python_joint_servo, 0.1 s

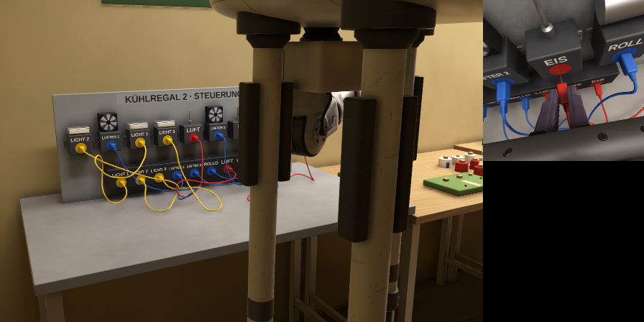R joints 65 102 -100 81 91 -42 21, 925 -253 205, 67 1 -75, -1 -100 -1, 14. Torso joints 680. Base. Camera -566 554 508, 86 -45 -24, -46 -89 0
arm.servo_j([1.136, 1.782, -1.741, 1.409, 1.580, -0.738, 0.364])
arm.gripper.move(0.014)
torso.move(0.680)
base.move(0.000, 0.000, 0.000)

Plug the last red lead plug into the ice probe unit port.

arm.servo_j([1.120, 1.773, -1.743, 1.388, 1.566, -0.729, 0.362])
arm.gripper.move(0.000)
